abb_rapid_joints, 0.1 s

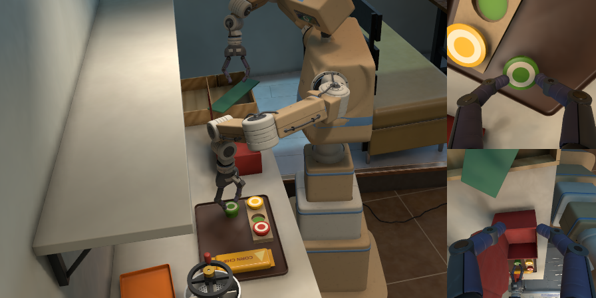R joints 131 54 -125 113 -62 31 -28, 361 -282 1040, 0 35 -94, -100 1 0, 42, tips 0 -30 146, 0 29 146. L joints 99 46 -116 104 -69 1 12, 374 329 879, 0 -1 -100, 71 71 -1, 35, tips 0 27 146, 0 -25 146. Torso joints 524. Base. Camera 206 1691 2049, 10 -82 -57, -99 -6 -9
T_ROB_R: MoveAbsJ [130.9,54.5,-124.5,113.3,-61.6,30.6,-27.9], vmax, fine, tool0;
T_ROB_R: g_MoveTo 42.5;
T_ROB_R: Set_thumb [0.0,-30.2,146.1];
T_ROB_R: Set_index [0.0,28.9,146.4];
T_ROB_L: MoveAbsJ [99.1,45.6,-115.9,104.0,-68.9,1.0,12.2], vmax, fine, tool0;
T_ROB_L: g_MoveTo 35.0;
T_ROB_L: Set_thumb [0.0,26.7,145.7];
T_ROB_L: Set_index [0.0,-24.9,146.2];
Set_torso [523.6];
Set_base [0.0,0.0,0.0];

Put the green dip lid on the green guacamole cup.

T_ROB_R: g_MoveTo 42.9;
T_ROB_R: Set_thumb [0.0,-30.1,146.6];
T_ROB_R: Set_index [0.0,29.3,146.4];
T_ROB_L: MoveAbsJ [98.4,45.5,-116.0,103.5,-68.4,0.6,11.9], vmax, fine, tool0;
T_ROB_L: g_MoveTo 36.9;
T_ROB_L: Set_thumb [0.0,27.7,146.6];
T_ROB_L: Set_index [0.0,-26.4,146.8];
Set_base [0.1,0.0,0.0];
